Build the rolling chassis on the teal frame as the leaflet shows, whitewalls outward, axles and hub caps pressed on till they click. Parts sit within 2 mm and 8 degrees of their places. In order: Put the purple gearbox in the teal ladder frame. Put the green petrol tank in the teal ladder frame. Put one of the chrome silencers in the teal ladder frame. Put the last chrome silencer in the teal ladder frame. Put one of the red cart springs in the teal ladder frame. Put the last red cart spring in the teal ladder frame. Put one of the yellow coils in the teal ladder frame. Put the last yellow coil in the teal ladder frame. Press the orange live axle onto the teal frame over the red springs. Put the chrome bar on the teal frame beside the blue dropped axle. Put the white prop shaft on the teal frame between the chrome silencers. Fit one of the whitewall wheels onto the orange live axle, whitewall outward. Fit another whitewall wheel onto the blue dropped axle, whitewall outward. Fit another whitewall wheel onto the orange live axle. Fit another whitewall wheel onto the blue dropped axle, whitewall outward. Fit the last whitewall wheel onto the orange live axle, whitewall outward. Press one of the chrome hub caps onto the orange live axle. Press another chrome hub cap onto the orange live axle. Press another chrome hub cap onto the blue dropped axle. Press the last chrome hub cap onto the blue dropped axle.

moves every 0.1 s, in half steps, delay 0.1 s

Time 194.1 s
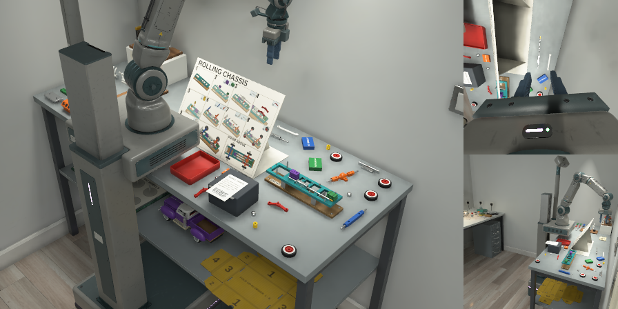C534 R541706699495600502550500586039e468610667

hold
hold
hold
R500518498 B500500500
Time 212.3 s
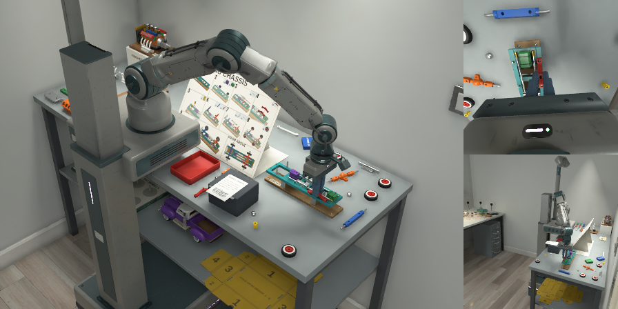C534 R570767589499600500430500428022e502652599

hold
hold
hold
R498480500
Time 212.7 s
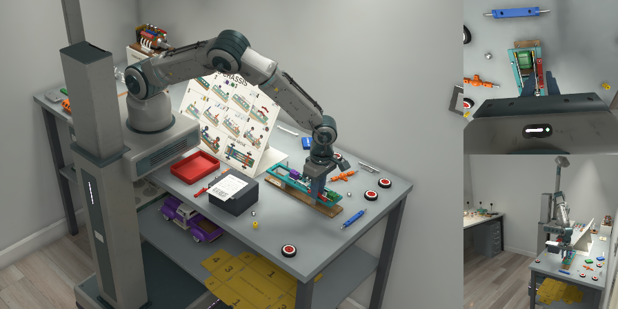C534 R570768589499600500430500428022e502652599

R494460502
R465452508502502500500e466456498
R433460514502504502540e450444497
R401472518504504502540e440434501
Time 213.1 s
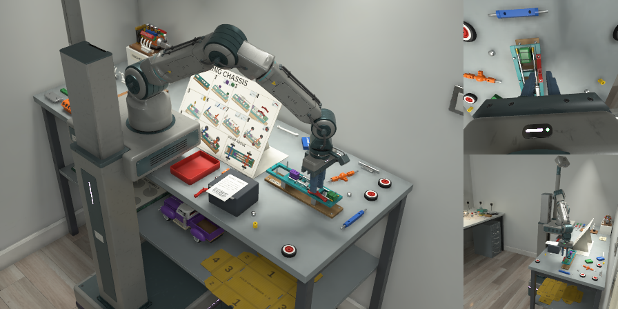C534 R566760590499600501430500429027e495644599

R382484525504506504540e436434506
R374490527504506504530e433438508
R372490527506506504500e431442510
R372490527506506504500
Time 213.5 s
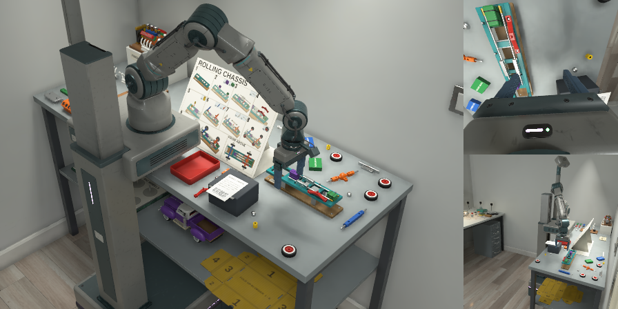C534 R541756594498600503427500432092e481630601

R372490527506506504500
R372490527504506504500
R372490527504504504500
R372490527506504506500
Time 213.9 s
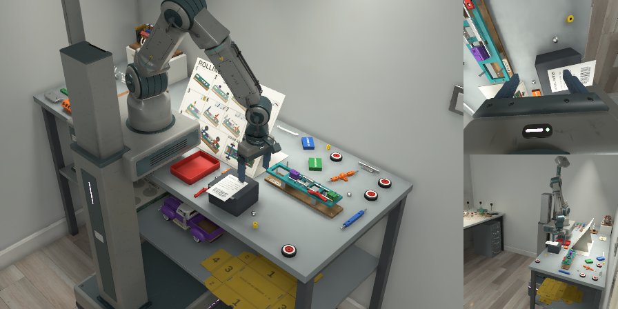C534 R515754599496600506424501435092e467620606

R374496525506506506500
R382518523504506504500
R397542522504504504500
R429562516
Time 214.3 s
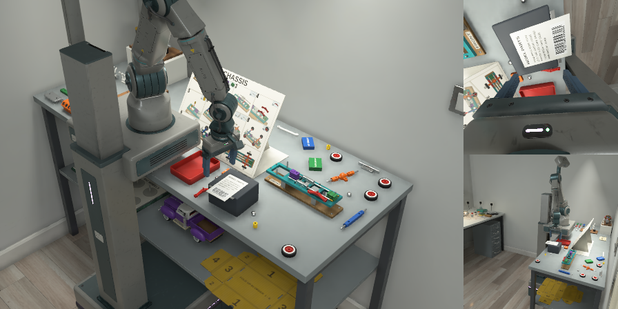C534 R489755604493599510421501438092e459616607

R463570508502502502500
R486560503
R496542500
R500520500
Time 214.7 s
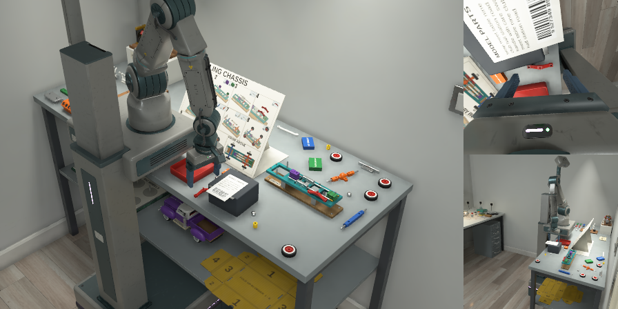C534 R481768606492599511421500439092e469624600

hold
hold
hold
hold
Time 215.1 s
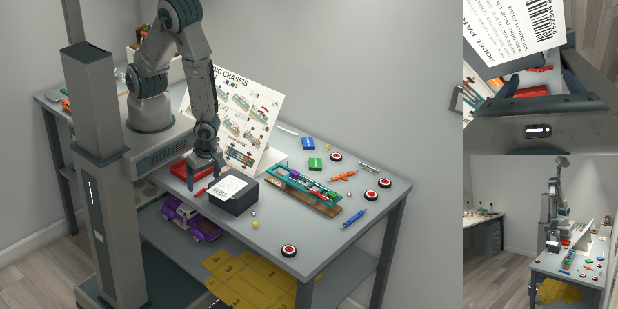C534 R481770606492599511421500439092e470624600

hold
hold
R500516500
R502532502
R502542504500502500500
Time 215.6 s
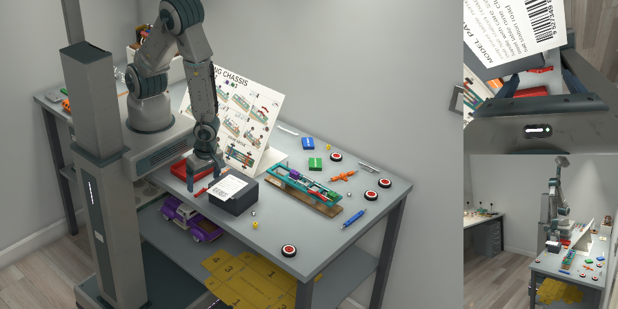C534 R481774606492599511421500439092e474627599

R500542504
R498536504
R500526502
hold
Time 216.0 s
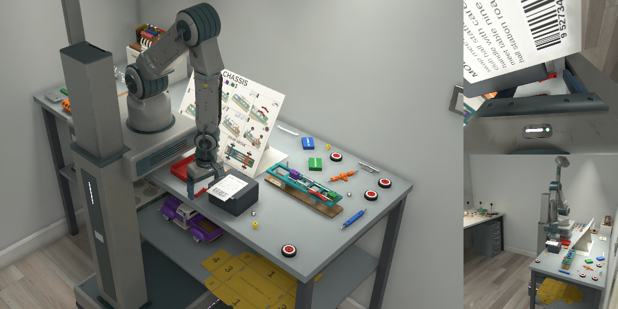C534 R481781607492599511420500440092e483633598

R500504500
hold
hold
R500504500500500500472
hold
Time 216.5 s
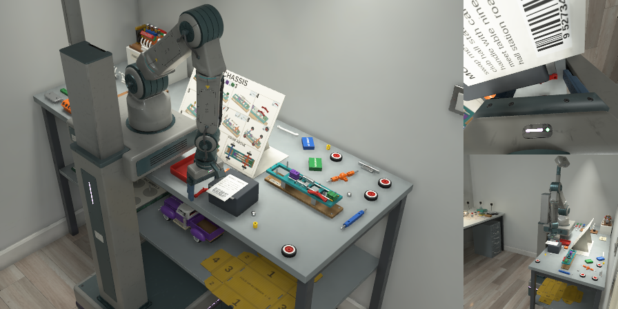C534 R481781607492599510420500440092e484633599

hold
hold
hold
R500504500502500500494
hold
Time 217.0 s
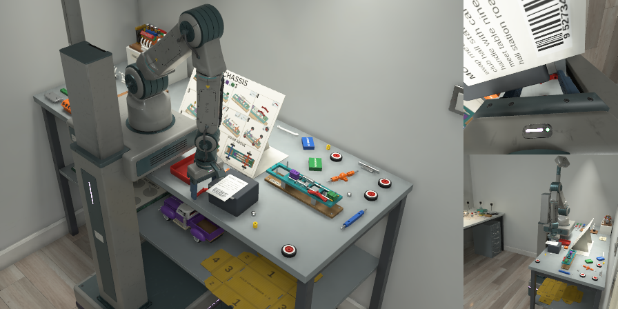C534 R481781607492599510420500439069e483633598

hold
R500484500
R500458500
R498428500
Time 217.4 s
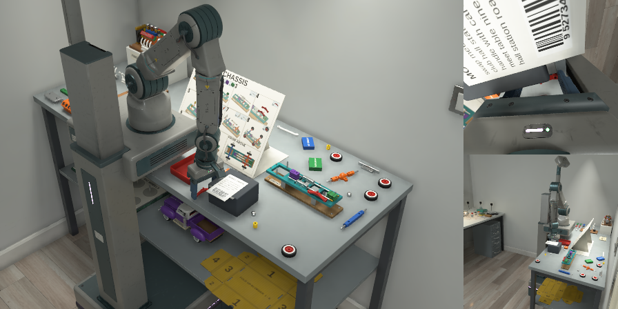C534 R481778607492599511420500439069e478630599

R498408500500504500500
R504404492498522500500
R509414482496544500500
R516442473496562498500
